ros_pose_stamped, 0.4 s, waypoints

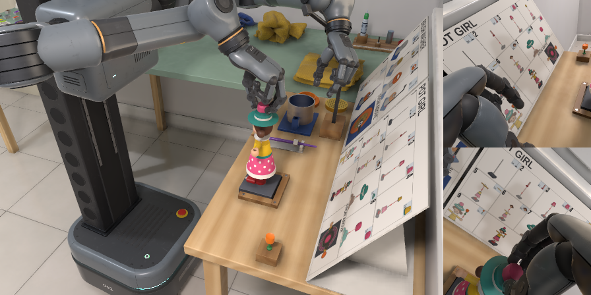R 563 -94 242, -1 0 -100, 100 5 -1, 18, tips 16 29 123, 25 64 125, 6 62 124, -13 42 57. L 640 132 190, -23 -31 -92, -81 59 0, 30, tips 17 -14 124, 26 -78 125, 6 -44 75, -13 -41 66. Base. Camera 836 -779 680, -39 70 -60, 88 47 -3
right_pose: {position: {x: 0.5628, y: -0.0936, z: 0.2420}, orientation: {x: -0.689, y: -0.724, z: 0.003, w: 0.003}}
right_gripper: {position: 0.0177}
right_thumb: {thumb_x: 0.0164, thumb_y: 0.0286, thumb_z: 0.1233}
right_index: {index_x: 0.0250, index_y: 0.0635, index_z: 0.1250}
right_middle: {middle_x: 0.0056, middle_y: 0.0621, middle_z: 0.1240}
right_ring: {ring_x: -0.0135, ring_y: 0.0420, ring_z: 0.0569}
left_pose: {position: {x: 0.6404, y: 0.1322, z: 0.1904}, orientation: {x: 0.445, y: -0.873, z: 0.088, w: 0.176}}
left_gripper: {position: 0.0299}
left_thumb: {thumb_x: 0.0165, thumb_y: -0.0145, thumb_z: 0.1235}
left_index: {index_x: 0.0264, index_y: -0.0782, index_z: 0.1251}
left_middle: {middle_x: 0.0056, middle_y: -0.0436, middle_z: 0.0747}
left_ring: {ring_x: -0.0131, ring_y: -0.0405, ring_z: 0.0662}
base: {forward: 0.0000, left: 0.0000, turn_left: 0.000}

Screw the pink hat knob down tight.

right_pose: {position: {x: 0.5644, y: -0.0920, z: 0.2427}, orientation: {x: -0.927, y: -0.376, z: 0.003, w: 0.000}}
right_gripper: {position: 0.0027}
right_thumb: {thumb_x: 0.0187, thumb_y: 0.0400, thumb_z: 0.1203}
right_index: {index_x: 0.0245, index_y: 0.0561, index_z: 0.1230}
right_middle: {middle_x: 0.0056, middle_y: 0.0577, middle_z: 0.1223}
right_ring: {ring_x: -0.0133, ring_y: 0.0416, ring_z: 0.0572}
left_pose: {position: {x: 0.6403, y: 0.1324, z: 0.1904}, orientation: {x: 0.445, y: -0.873, z: 0.089, w: 0.176}}
left_gripper: {position: 0.0305}
left_thumb: {thumb_x: 0.0166, thumb_y: -0.0144, thumb_z: 0.1235}
left_index: {index_x: 0.0265, index_y: -0.0782, index_z: 0.1250}
left_middle: {middle_x: 0.0056, middle_y: -0.0436, middle_z: 0.0748}
left_ring: {ring_x: -0.0132, ring_y: -0.0405, ring_z: 0.0663}
base: {forward: 0.0001, left: 0.0000, turn_left: 0.000}
